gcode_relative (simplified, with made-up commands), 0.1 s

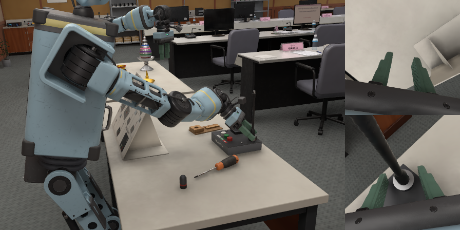R 659 -83 66, 61 -43 -67, -58 -82 0, 52. L 422 402 331, 1 0 -100, -76 -65 -1, 34. Base. Camera 28 -1245 608, 23 92 -33, 96 -26 -4

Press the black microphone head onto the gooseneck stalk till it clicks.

T1 G91 G1 X-2.7 Y2.3 Z3.2
